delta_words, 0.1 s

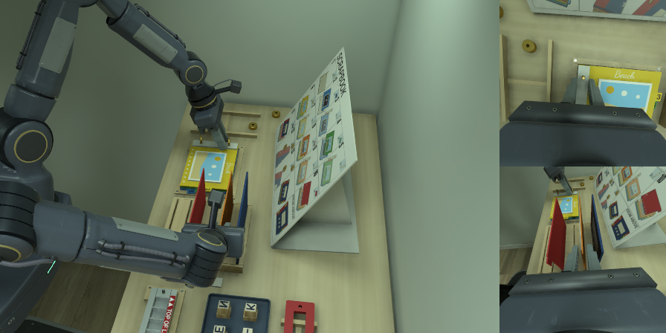R -43 849 780, 10 56 82, 99 -1 -11, 15. L -52 931 1154, 34 94 -4, -10 0 -99, 21. Base. Camera 966, 1 66 75, 100 -2 0

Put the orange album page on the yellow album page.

R right 0 close 15 L right 0 open 15 B500500500
